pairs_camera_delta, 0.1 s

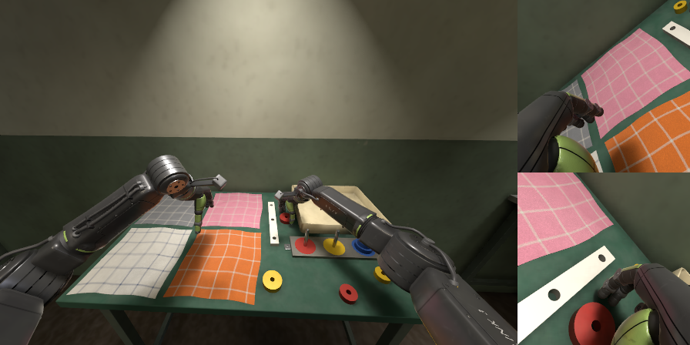R 119 181 734, -1 90 43, -31 -41 85, 67, tips 15 6 125, 24 88 125, 6 87 125, -10 40 66, -22 39 60. L -170 135 539, 0 90 44, -4 43 -90, 96, tips 15 12 123, 21 -106 124, 4 -106 125, -13 -107 122, -28 -104 102. Base. Camera 1310, 0 -90 -44

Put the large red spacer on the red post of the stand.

R: position x=+0 y=+5 z=+2 grip=+1 index index_x=+0 index_y=+0 index_z=+0 middle middle_x=+0 middle_y=+0 middle_z=+0 ring ring_x=+0 ring_y=+0 ring_z=+0 little little_x=+0 little_y=+0 little_z=+0 | L: position x=+0 y=+0 z=+0 | base forward=+0 left=+0 turn_left=+0.0
